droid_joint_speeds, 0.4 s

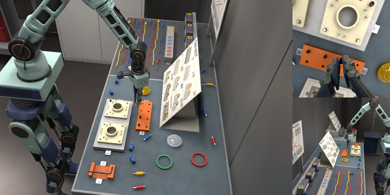R joints -4 36 -4 108 3 36 -34, 501 9 95, 0 -1 -100, -54 84 0, 8. Torso joints 452. Base. Camera 589 -889 1001, -4 71 -70, 99 9 4

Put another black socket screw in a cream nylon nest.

[0.33, -0.47, 0.12, 0.72, -0.11, -0.26, -0.61, 1.00, 0.000, 0.000, 0.000, 0.000]
